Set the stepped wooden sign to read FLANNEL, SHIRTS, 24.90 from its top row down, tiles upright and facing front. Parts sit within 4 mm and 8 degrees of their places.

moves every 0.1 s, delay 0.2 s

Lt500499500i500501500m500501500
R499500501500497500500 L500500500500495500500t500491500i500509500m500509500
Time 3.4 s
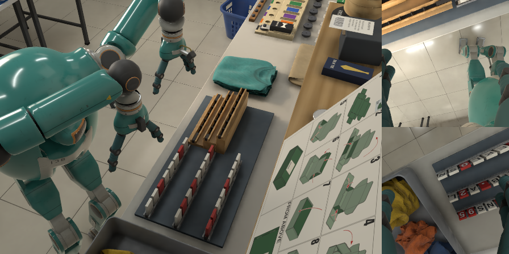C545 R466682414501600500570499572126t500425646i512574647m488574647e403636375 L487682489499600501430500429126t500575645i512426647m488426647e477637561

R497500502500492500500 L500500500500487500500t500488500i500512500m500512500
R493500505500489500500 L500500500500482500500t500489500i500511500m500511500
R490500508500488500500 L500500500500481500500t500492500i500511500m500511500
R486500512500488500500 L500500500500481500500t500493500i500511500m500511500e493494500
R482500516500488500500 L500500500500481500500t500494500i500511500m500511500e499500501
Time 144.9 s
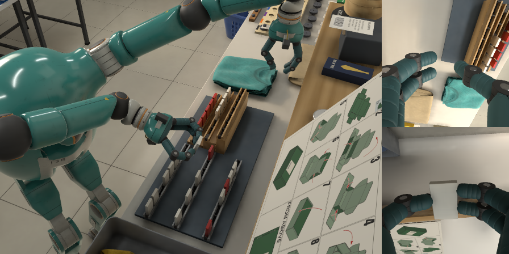C545 R506684418590531471531498595026t500477629i512520630m488521630e410638382 L564662476500600500403500525021t500520645i512482646m488481646e504637506

R501499494495497483500
R501499494495497484500
R501499496497499490500
hold
hold
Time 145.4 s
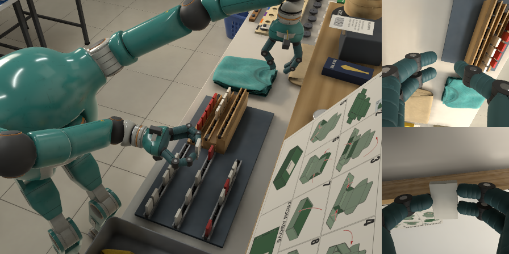C545 R507682414596501473527498596026t500477629i512520630m488521630e411645378 L564662476500600500403500525021t500520645i512482646m488481646e504637506

hold
L497501494
L493501488
L487501479e499496500
L483501471e497495498
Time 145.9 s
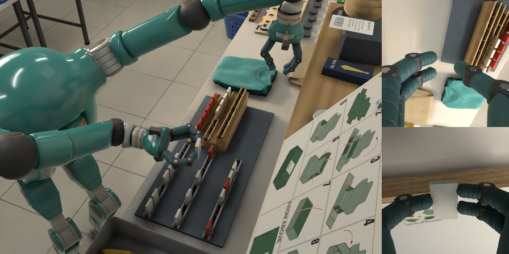C545 R507682415596500473527498596026t500477629i512520630m488521630e412646377 L563662474500600500403500525021t500520645i512482646m488481646e504637506

L479502466
L478502464
L478502464
L479502464
L479502464
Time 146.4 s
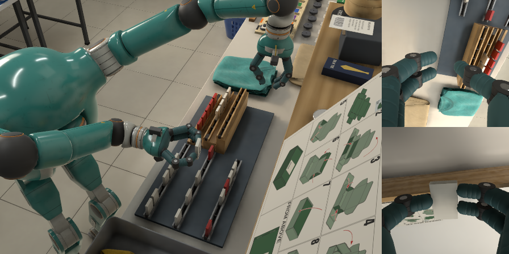C545 R507682415596500473527498596026t500477629i512520630m488521630e412646378 L553663458500600501403500525021t500520645i512482646m488481646e503636505

L479502464499500500500
L478502464
L478502464
L478501464e492496477
L478501464e490495475
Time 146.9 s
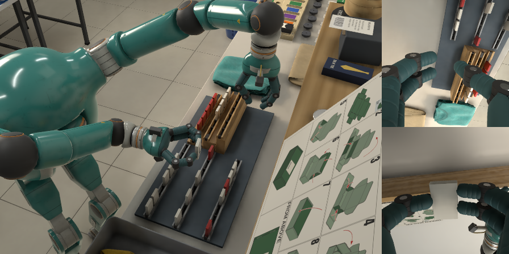C545 R507682415596500473527498596026t500477629i512520630m488521630e412646378 L542664439500600500403500525021t500520645i512482646m488481646e502635496

L478501465
L479502465
L480501465
L481501468
L485501476
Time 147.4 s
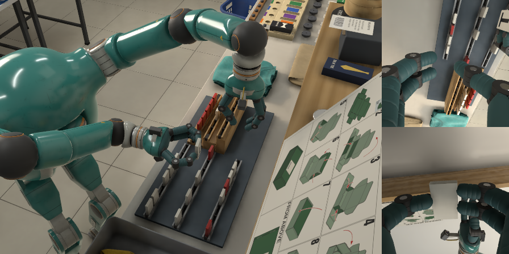C545 R507682415596500473527498596026t500477629i512520630m488521630e412646377 L530665419500600501403500524021t500520645i512482646m488481646e497633482

L490501485
L496500493
L499500498
hold
hold
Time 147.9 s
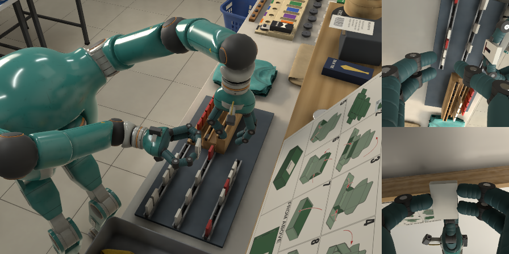C545 R507682415596500473527498596026t500477629i512520630m488521630e412646377 L524665410500600500403500525021t500520645i512482646m488481646e493634472

R500500500492499502500 L500500500
R500500500484500504500e500486509
R500499500475500507500
R500499500467500510500
R500501500461500512500e500473526
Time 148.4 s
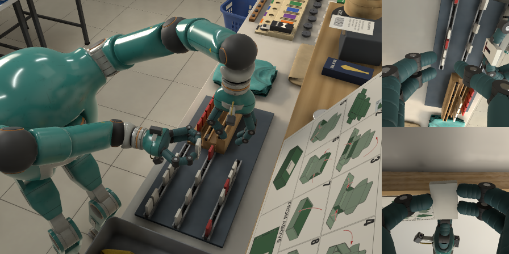C545 R507682414596499473527514595026t500477629i512520630m488521630e412644379 L524665410500600500403500525021t500520645i512482646m488481646e493634472

R500500500457501512500e501476526
R500499500454501513500e500488514
R500499500451501514500e500498502
R500501500450500515500e500501499
R500500500451500515500e500497504
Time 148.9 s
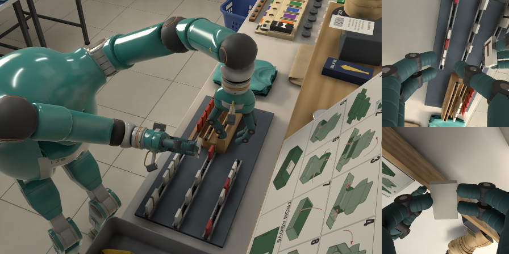C545 R507682415596499473516581556026t500477629i512520630m488521630e412633390 L524665410500600500403500525021t500520645i512482646m488481646e493634472

R500500500450500514500e500499501
R500500501450500514500e500500500
R500500500450501514500e500500500
R500500500451501514500e500500500
R500499500452500514500e499501497
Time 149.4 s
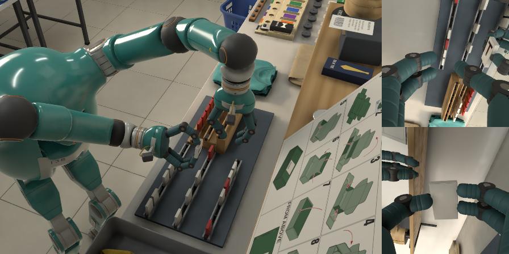C545 R507682415596499474492594468026t500477629i512520630m488521630e412633390 L524665410500600500403500525021t500520645i512482646m488481646e493634472

R500500500454500514500e499499499
R500501500458500512500e500499501
R500500500463500510500e500500500
R500500500471500508500e500502497
R500499499479500506500e499501496
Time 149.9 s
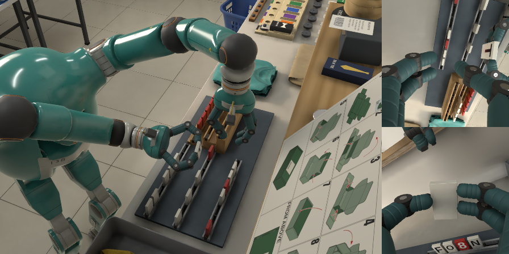C545 R507682415596499474476536410026t500477629i512520630m488521630e412632390 L524665410500600500403500525021t500520645i512482646m488481646e493634472

R499498498485498505500
R499497498490496504500e492497491
R499497499495496502500
hold
R500499500
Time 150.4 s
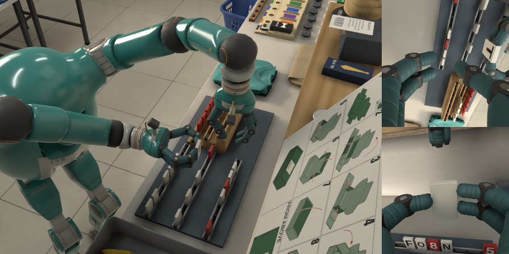C545 R507681414597500477477503403026t500477629i512520630m488521630e410632388 L524665410500600500403500525021t500520645i512482646m488481646e493634472

R500499500500500500500
L500499500
L500493500
L499486500
R500500500 L497478501
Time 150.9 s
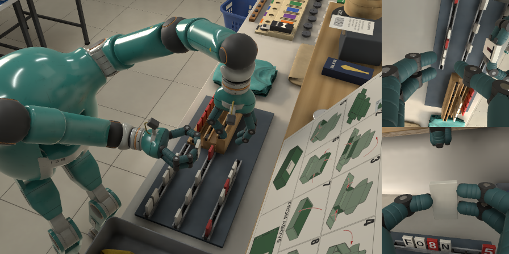C545 R507681414598500478478502402026t500477629i512520630m488521630e409632387 L524665410500600500403500525021t500520645i512482646m488481646e493634472

L495474501
L490477502e483486495
L481486504e495482517
L474494507499499500500e506482531
L469501509
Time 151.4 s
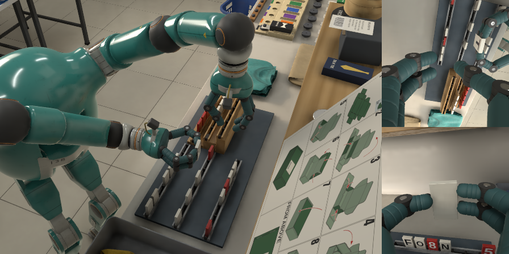C545 R507681414598500478478502402026t500477629i512520630m488521630e409632387 L521654410500600500403500525021t500520645i512481646m488481646e486630466

L465504509
L471515506
L484528503
L495529501
L499522500
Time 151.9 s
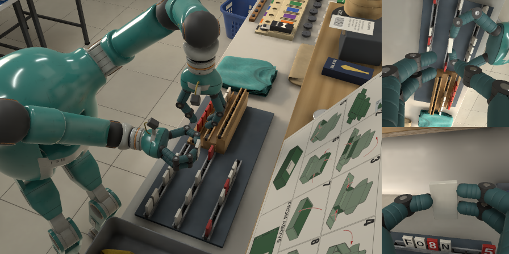C545 R506681414598500478478502402026t500477629i512520630m488521630e409632387 L505657414501600500403501524021t500520645i512481646m488481646e490623483

L500512500
hold
L500500500
hold
hold
L500506498500501501500
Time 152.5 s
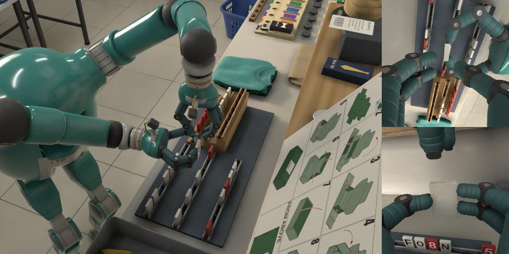C545 R507681414598500478478502402026t500477629i512520630m488521630e409632387 L505665415500600500403500524021t500520645i512481646m488481646e493626486

L499513497
L499516497501501500500e502502500
L500515499e502501501
L499513500e503503502
L500512500e503504503
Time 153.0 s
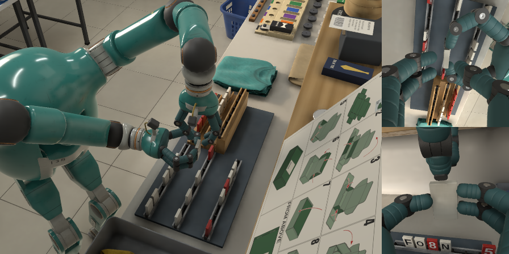C545 R507681414598500478478502402026t500477629i512520630m488521630e409632387 L504670414500600500403500525021t500520645i512481646m488481646e494627486

L500509500
L500506500
Rt500502500i500496499m500497500 L500505500
hold
L500501500
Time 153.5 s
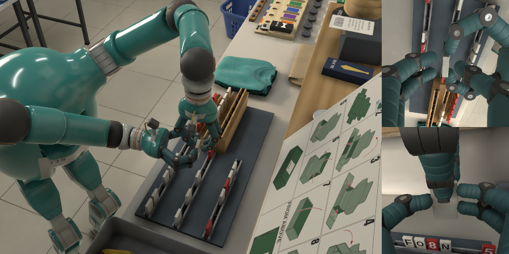C545 R507681414598500478478502402026t500477629i512520630m488521630e409632387 L504675414500600501403500525021t500520645i512481646m488481646e496628487

hold
hold
Lt500498500i500502500m500502500
Lt500496500i500504500m500505500
hold
Lt500496500i500504500m500505500
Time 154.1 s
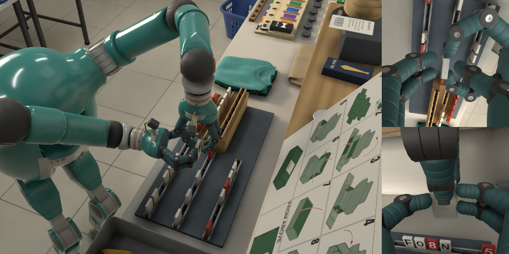C545 R507681414598500478478502402026t500476630i512519630m488520630e409632387 L504676414500600500403500525019t500519645i512482646m488482646e496629487

Lt500496500i500504500m500505500
Lt500496500i500504500m500505500
Lt500496500i500504500m500505500
Lt500496500i500504500m500501500
Lt500501500i500504500
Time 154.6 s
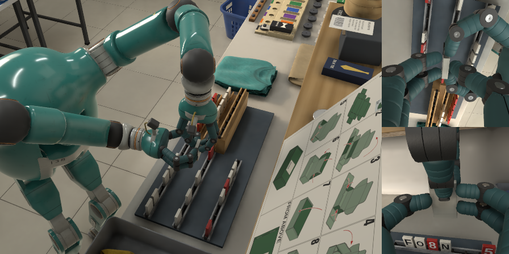C545 R507681414598500478478502402026t500476630i512519630m488520631e409632387 L504676414500600500403500525007t500513645i512488646m488489647e496629487

Lt500499500i500501500m500503499
Lt500492497i500505498m500508497
Lt500486494i500509496m500512495
Lt500484492i500511495m500513494
hold
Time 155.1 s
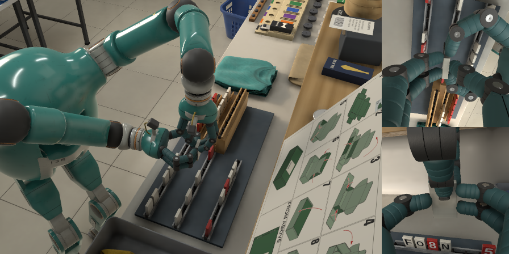C545 R507681414598500478478502402026t500476630i512519630m488520631e409632387 L504676414500600500403500525004t500511645i512490647m488490647e496629487

Lt500485493i500512495m500514495
hold
Rt500504498i500498499
L500500500
hold
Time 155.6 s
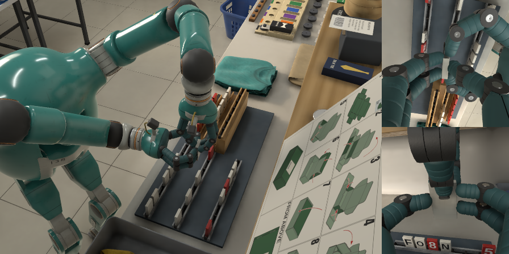C545 R506681414598500478478502402026t500476630i512519630m488520631e409632387 L504676414500600500403500525003t500510645i512491646m488490647e496629487

Rt500503499i500498499m500499499
Rt500501500i500499500m500499500
Rt500499500i500501500m500501500
Rt500498500i500502500m500502500
Rt500497500i500503500m500503500
Rt500496500i500504500m500504500
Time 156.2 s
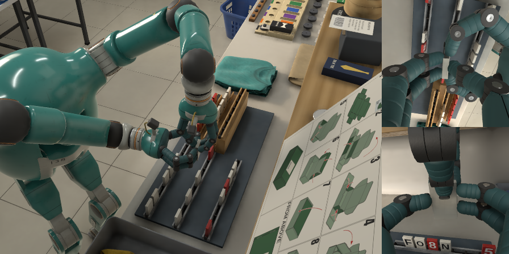C545 R506681414598500478478502402028t500476630i512520630m488521631e409632387 L504676414500600500403500525003t500510645i512491646m488491647e496629487

Rt500491501i500511501m500510501
Rm500510501
Ri500508501
hold
hold
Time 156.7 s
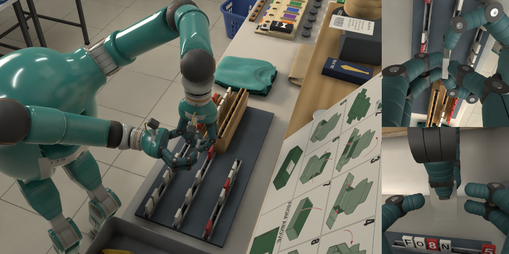C545 R507681414598500478478502402047t500467631i512530631m488531632e409632387 L504676414500600500403500525002t500510645i512491646m488491647e496629487

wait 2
R497500501
R492500502
R484499504
R476499506
R471500507e493500491
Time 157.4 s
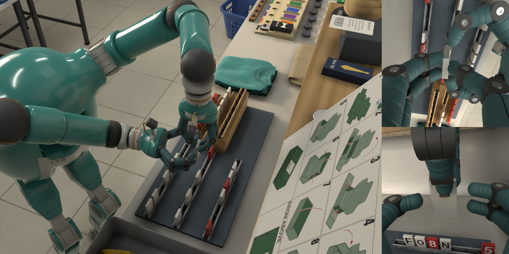C545 R505681414598500478478502402050t500465631i512533632m488533632e409631387 L504676414500600500403500525002t500510645i512491646m488491647e496629487

R471500507e493505485
R477500504e495504490
R485500503
R493500502
R498500501
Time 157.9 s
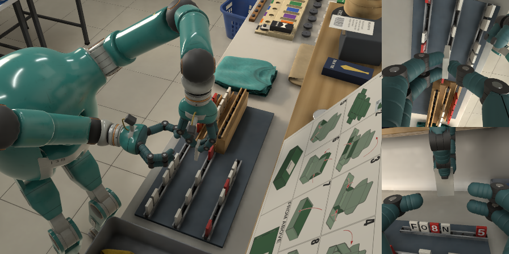C545 R491681417598500478478502402050t500465631i512533632m488533632e405631382 L504676414500600500403500525002t500510645i512491646m488491647e496629487

hold
hold
R495499501502503507500t500498505i500507509m500507509 L501501503500492500500
R489498501504507514500t500490513i500514515m500514515 L501502506499484500500
R480497501505508517500t500479513i500520512m500520512e483485498 L501502508499481500500
R472498502505508518500t500475508i500524506m500524506e481488493 L501502508499481500500
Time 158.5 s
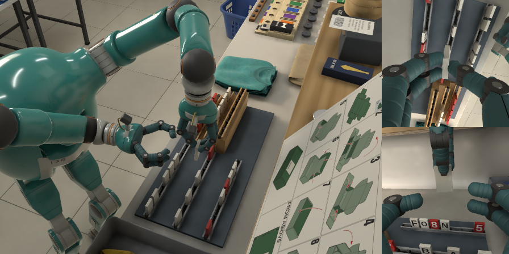C545 R489681418597504477476503403053t500465632i512535634m488535634e404629382 L504676414500600501402500521002t500510645i512491646m488491647e496629487

R468498501506507517500t500473503i500526502m500526502e480488493 L502504509500481500500
R466498501506507516500t500479500i500516501m500516501e481491492 L503505512500481500500
R465498501507508517500i500510500m500510500e481492493 L504506516500481500500
R464499501507508517500e483495492 L504506517500481500500
R464498501507508516500e488501488 L504505517500481500500
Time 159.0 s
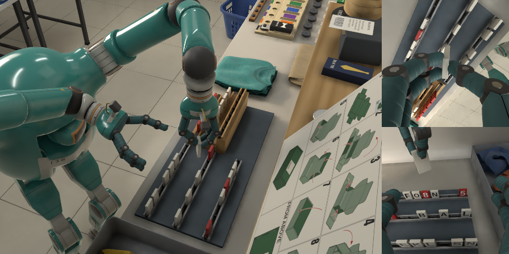C545 R474680418587536466462502407124t500430646i512571647m488571647e394622380 L505678419500600500401500485002t500510645i512491646m488491647e497628493

R464499500508508516500e492507485 L504507517500481499500e507505518
R464499500509508516500e492507487 L504507518500481499500
R465499501509508516500e493508487 L504507518500481500500e507508518
R465499501509508515500e491505490 L504506518500481500500e507509517
R465499500510508515500 L504507518500481500500
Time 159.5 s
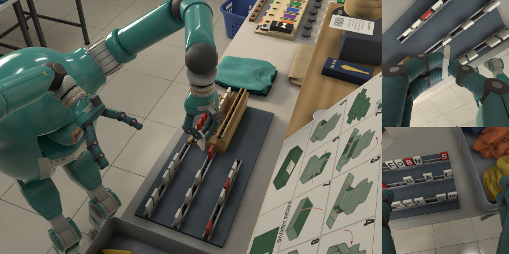C545 R454680418567564462449502414126t500425645i512574647m488574647e387623374 L508681428501600500412501452002t500510645i512491646m488491647e499629503

R465499499510508515500 L504507518500481500500
R464498499511508514500 L504507518500481500500
R464499500511508514500 L504507518500481500500e504508517
R465499501511508514500e488507488 L504506518500481500500e505510516
R466499500512508514500e491513485 L504507518501481500500
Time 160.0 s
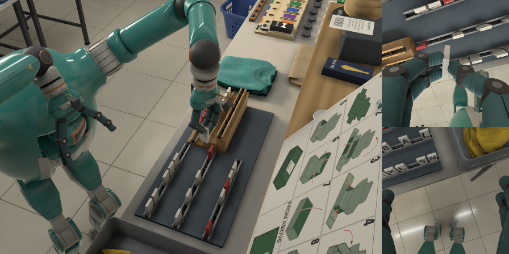C545 R434679418542585468438501422126t500425645i512574647m488574647e380624368 L510685438502600501435502424002t500510645i512491646m488491647e502633512

R466499499512508514500 L504507518501481500500
R467500499512508513500 L504506518500481500500
R471500500513508512500 L504506519500481500500
R478500499513508512500 L504507518500481500500
R486500499512507511500 L504507518501481500500e502511515
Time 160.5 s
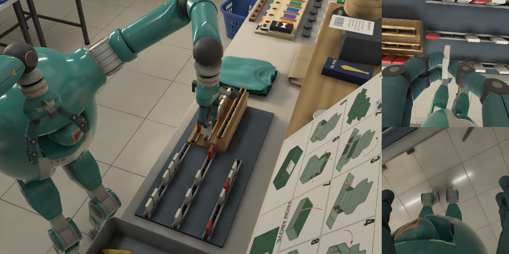C545 R415679418516597484427501432126t500425645i512574647m488574647e372629361 L512688448501600502466502406002t500510645i512491646m488491647e503637521

R493500499508504507500 L505507518501481500500
L505507518500481500500
L504506518500481500500
L504506518501481500500
R501500500 L504507518501481500500
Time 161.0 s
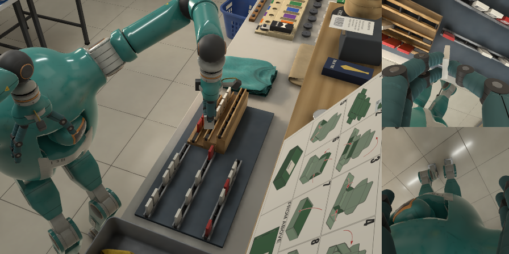C545 R407679418500600500421500439126t500425645i512574647m488574647e367634357 L514692458501600503501503400002t500510645i512491646m488491647e503641530

L504507518500481500500
L504507518500482500500
L504507518500481500500
L504507518501481500500
L505507518501481501500
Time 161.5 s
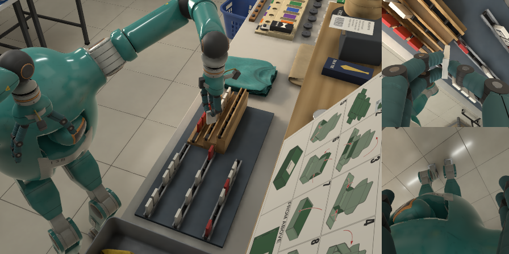C545 R408679419500600500421500439126t500425645i512574647m488574647e367634357 L516695468500600504536504407002t500510645i512491646m488491647e502646538

L505506518500481501500
L504506517500481500500
L503506516501481500500
L503505514501481500500
L503504510500481500500
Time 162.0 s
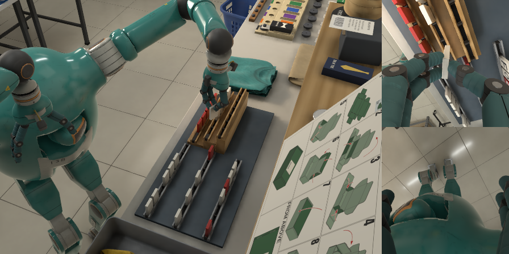C545 R408679419500600500421500439126t500425645i512574647m488574647e367634357 L519699477498600504566504425002t500510645i512491646m488491647e500651546

L502503508500481500500
L502503507500481501500t500486493i500512494m500514493
L501502506500483501500
L501501504500489500500
hold
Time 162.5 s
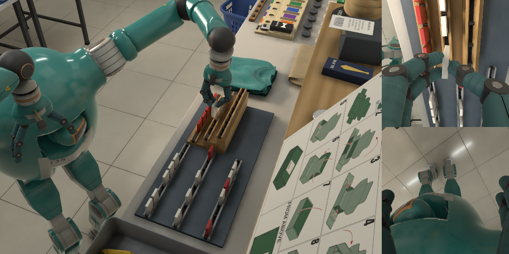C545 R408679419500600500421500439126t500425645i512574647m488574647e367634357 L520701483496600504588505453002t500510645i512491646m488491647e498654551

hold
hold
L499510500
L499521500
L500525500
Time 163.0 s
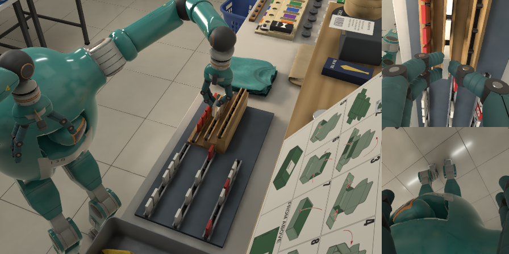C545 R408679419500600500421500439126t500425645i512574647m488574647e368634357 L520701484496600503592505462002t500511645i512491646m488491647e497654552

L500524500
L499519500
L499513500
L500509500
L500508500
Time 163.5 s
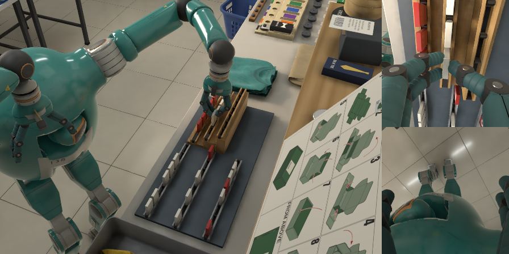C545 R408679419500600500421500439126t500425645i512574647m488574647e368634357 L520713484495600503592506462002t500511645i512491646m488491647e497656553

L500505500
hold
R500500500
hold
Lt500489496i500509497m500510496
Lt500496499i500503499m500503499
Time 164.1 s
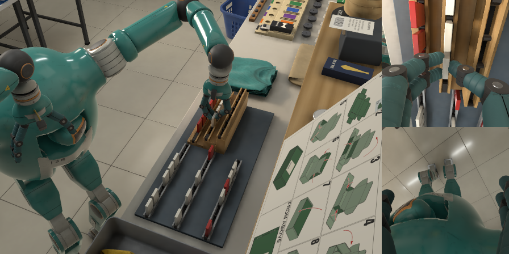C545 R408679419500600500421500439126t500425645i512574647m488574647e368634357 L520716484496600503592505462002t500511645i512491646m488491646e497656553

L500500500t500501500i500499500m500499500
Lt500502500i500498500m500498500
Lt500503500i500497500m500497500
L500499499t500504500i500496500m500496500
L500497499t500506500i500494500m500493500
L499491498i500494500
L496486495
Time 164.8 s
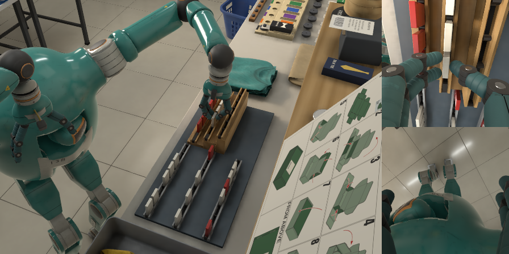C545 R408679419500600500421500439126t500425645i512574647m488574647e368634357 L520716484495600503592505462010t500515645i512488646m488488647e497656553

L488484483
L480485470500501499500
L474491459e511481470
L470498454499500499500
L469503453
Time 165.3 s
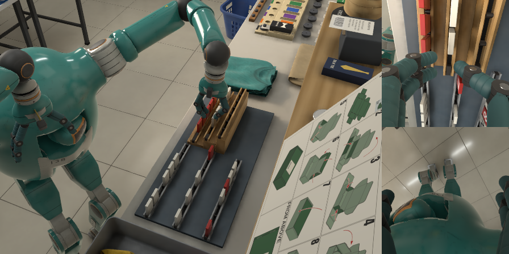C545 R408679419500600500421500439126t500425645i512574647m488574647e368634357 L515709477496600503592505462020t500519645i512482646m488482647e500653548

L469507454
L469509454499500500500
L470510454e504485451
L470511455499500499500
L470510455
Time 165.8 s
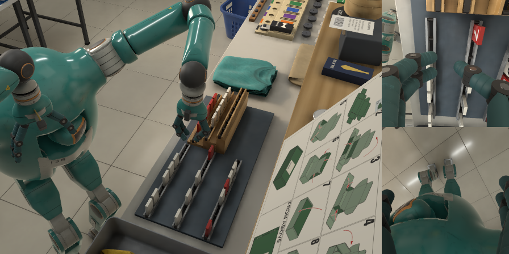C545 R408679419500600500421500439126t500425645i512574647m488574647e368634357 L499711452498600503592503462020t500519645i512482646m488482647e506644525

L470511454498500500500
L470512454498500500500
L472511457499500499500e490498449
L474509461499500499500e487497455
L481507471
